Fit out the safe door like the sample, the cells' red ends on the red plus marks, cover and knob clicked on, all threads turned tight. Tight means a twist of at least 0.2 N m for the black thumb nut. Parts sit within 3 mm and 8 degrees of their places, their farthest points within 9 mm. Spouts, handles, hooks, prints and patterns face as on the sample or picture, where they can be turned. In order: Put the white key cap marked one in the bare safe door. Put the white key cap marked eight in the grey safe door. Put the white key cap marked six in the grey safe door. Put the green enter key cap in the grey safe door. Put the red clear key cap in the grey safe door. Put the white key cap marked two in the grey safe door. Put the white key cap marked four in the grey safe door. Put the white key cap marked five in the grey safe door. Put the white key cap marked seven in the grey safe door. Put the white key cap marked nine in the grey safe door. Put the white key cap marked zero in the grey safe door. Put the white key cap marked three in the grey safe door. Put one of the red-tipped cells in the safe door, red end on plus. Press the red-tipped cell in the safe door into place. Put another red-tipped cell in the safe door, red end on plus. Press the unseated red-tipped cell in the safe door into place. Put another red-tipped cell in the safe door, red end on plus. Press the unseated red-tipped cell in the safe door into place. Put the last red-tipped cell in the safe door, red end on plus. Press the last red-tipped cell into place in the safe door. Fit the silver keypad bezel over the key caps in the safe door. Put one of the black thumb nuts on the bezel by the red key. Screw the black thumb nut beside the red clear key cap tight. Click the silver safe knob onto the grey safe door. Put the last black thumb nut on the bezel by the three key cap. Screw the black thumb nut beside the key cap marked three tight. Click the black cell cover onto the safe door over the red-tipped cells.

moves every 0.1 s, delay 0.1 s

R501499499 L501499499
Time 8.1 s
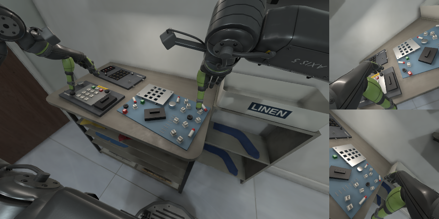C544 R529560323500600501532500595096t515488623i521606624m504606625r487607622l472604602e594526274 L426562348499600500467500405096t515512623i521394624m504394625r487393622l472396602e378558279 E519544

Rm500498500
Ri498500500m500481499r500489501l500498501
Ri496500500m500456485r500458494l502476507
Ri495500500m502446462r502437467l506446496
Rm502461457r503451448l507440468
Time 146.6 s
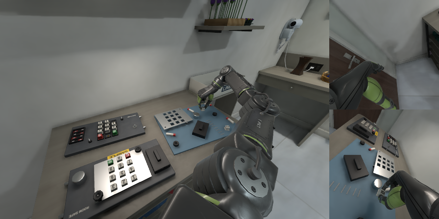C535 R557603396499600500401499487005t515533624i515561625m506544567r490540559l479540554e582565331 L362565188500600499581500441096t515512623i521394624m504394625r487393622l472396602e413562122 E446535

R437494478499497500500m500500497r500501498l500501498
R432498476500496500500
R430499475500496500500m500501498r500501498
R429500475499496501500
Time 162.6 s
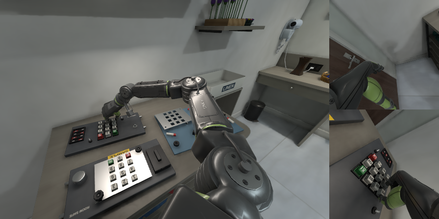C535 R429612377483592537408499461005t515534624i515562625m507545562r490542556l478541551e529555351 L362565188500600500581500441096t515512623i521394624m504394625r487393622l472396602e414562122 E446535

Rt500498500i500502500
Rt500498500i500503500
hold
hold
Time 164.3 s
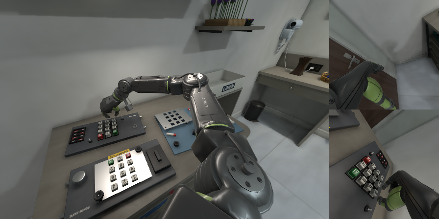C535 R429604377483592537408499461011t515528624i516566626m506542572r490541564l478540558e530552351 L362566188500600500581500441096t515512623i521394624m504394625r487393622l472396602e414562122 E446535

R501497500m500501501r500499501
R501496499m500501501l500499501
R505497498499501500500
R512498497499502499500
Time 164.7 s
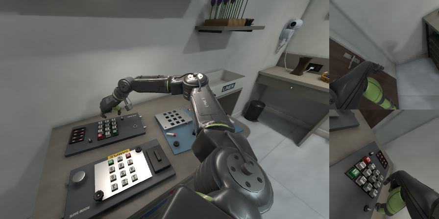C535 R429604377483592537408499461038t515510624i515583625m506543574r490540566l479539559e530551351 L362566188500600500581500441096t515512623i521394624m504394625r487393622l472396602e414562122 E446535

R524498494497505499500
R538498490495508498500
R552499486492511498500
R562498483491513498500
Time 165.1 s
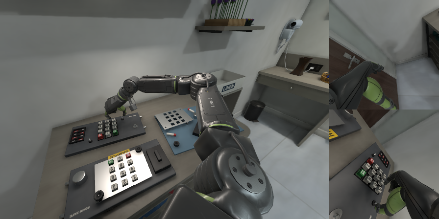C535 R439603374488593534405499468039t515509624i515584625m506543574r490540566l478539560e540551350 L362566188500600500581500441096t515512623i521394624m504394625r487393622l472396602e414562122 E446535

R567498482490514497500
R568499482490514497500
R567499482489514498500
R567499482489514499500
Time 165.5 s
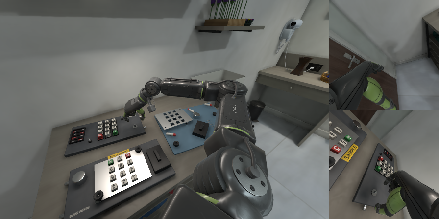C535 R466603366496597522401499487039t515509624i515584625m506543574r490540566l478539560e565558343 L362566188500600500581500441096t515512623i521394624m504394625r487393622l472396602e414562122 E446535

R567499482489514499500e551533459
R565499483490513499500
R556502485491511500500
R545507489492509500500
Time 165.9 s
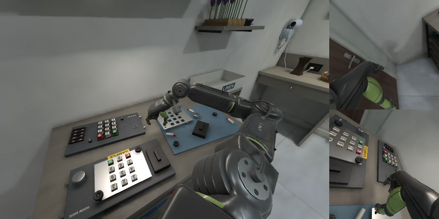C535 R494603358499600508400498508039t515509624i515584625m506543574r490540566l478539560e586571326 L362565188500600500581500441096t515512623i521394624m504394625r487393622l472396602e414562122 E446535

R530512493494506500500
R516517497497503499500e510508483
R506516499e504506492
R501510500
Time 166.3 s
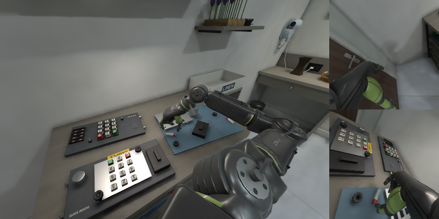C535 R509608354499600500402499518039t515509624i515584625m506543574r490540566l478539560e595577314 L362565188500600500581500441096t515512623i521394624m504394625r487393622l472396602e413562123 E446535

R500505501
R500502501
R500500501500501500500
hold
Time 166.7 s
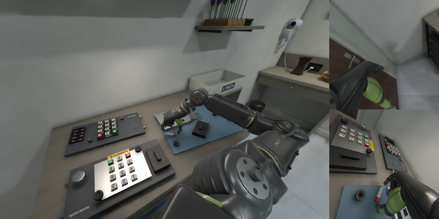C535 R509611354500600500402500518039t515509624i515584625m506543574r490540566l478539560e595577313 L362565188500600500581500441096t515512623i521394624m504394625r487393622l472396602e414562122 E446535

hold
R499504501
R499508501
R499510501
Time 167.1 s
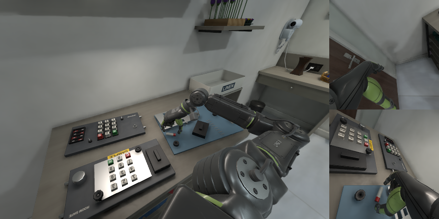C535 R509612354499600500402499519039t515509624i515584625m506543574r490540566l478539560e595577312 L362565188500600500581500441096t515512623i521394624m504394625r487393622l472396602e414562123 E446535

R500510501
R500506501
hold
R499500500
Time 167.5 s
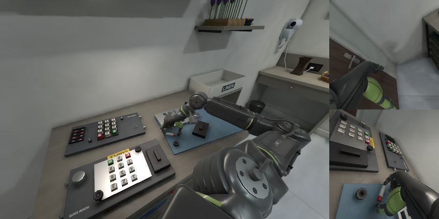C535 R509615355499600500402499519039t515509624i515584625m506543574r490540566l478539560e595577312 L362565188500600500581500441096t515512623i521394624m504394625r487393622l472396602e414562122 E446535

R499500500
hold
hold
R499500501
R498500501
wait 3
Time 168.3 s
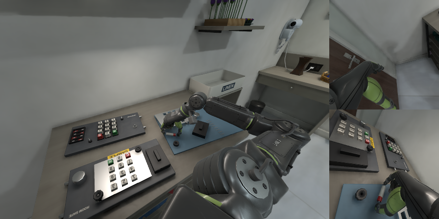C535 R509616355499600500402499519039t515509624i515584625m506543574r490540566l478539560e595577312 L362565188500600500581500441096t515512623i521394624m504394625r487393622l472396602e414562122 E446535

Rt500506500i500494500
hold
Rt500505500
Rt500504500i500496500
Ri500496500
Rt500501500i500498500
Rt500506500i500494500m500500498r500501498l501501498
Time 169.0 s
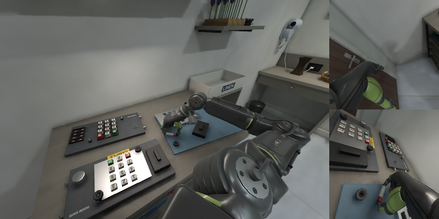C535 R509616355499600500402499519031t515515624i515577625m506543574r490540566l478539559e595577312 L362565188500600500581500441096t515512623i521394624m504394625r487393622l472396602e414562122 E446535

Rt501510499i501491499m500500497r500500497
R499498501m500500497r500500497l501500497
R499495501t501511499i501489499m500500497r500500497l501500498
R498488500m500500497r500500497l500500498
R495479500500499500500m500500497r500500497l500500498
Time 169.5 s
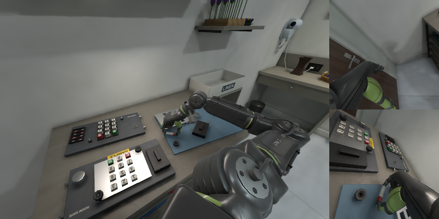C535 R509614355499600500402499519029t515516624i515577625m506544570r490540562l479539556e595577312 L362565188500600500581500441096t515512623i521394624m504394625r487393622l472396602e414562122 E446535

R486473499500498500500m500500497r500500497l500500498e491496515
R473472498500496500500e485491525
R457477497500494500500m500500497r500501497l500501498e476481536
R441486496499491500500e465473545
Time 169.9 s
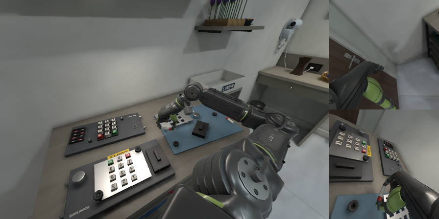C535 R501604354499600500401499514029t515516625i515576626m506544566r490540559l479540554e591575319 L362565188500600500581500441096t515512623i521394624m504394625r487393622l472396602e413562123 E446535

R431493494499490500500m500501497l500501498
R426498493500490500500
R425500492500489500500r500501499l500501499
R424500493500489501500
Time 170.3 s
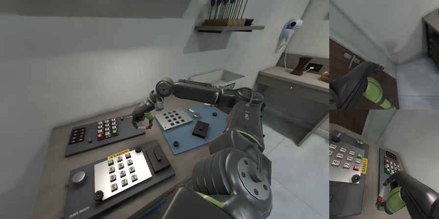C535 R471601351500600499400500500030t515516625i515576626m506545563r490541557l478541551e573561338 L362566188500600499581500441096t515512623i521394624m504394625r487393622l472396602e414563122 E446535

R424501493501489501500
R424501493501489501500r499502499
R424500493500489501500
R424500493500489501500e420493501
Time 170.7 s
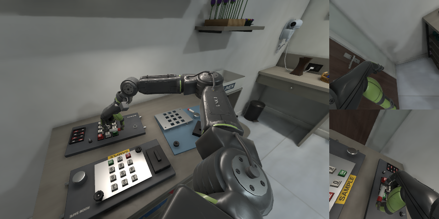C535 R439601348501600499401500483030t515516625i515576626m506545563r490543556l478542551e541550350 L362566188500600499581500441096t515512623i521394624m504394625r487393622l472396602e414563122 E446535

R426500493500489501500e422498493
R429500494501490501500e424505486
R438502495501491501500e432512482
R451508496501493501500e445512480
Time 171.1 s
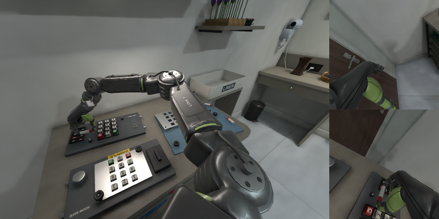C535 R408601344501600499405501467030t515516625i515576626m506545563r490543556l478542551e508548348 L362565188500600499581500441096t515512623i521394624m504394625r487393622l472396602e414562122 E446535

R468514498500495502500
R485519500
R495517502500499501500
R500511501
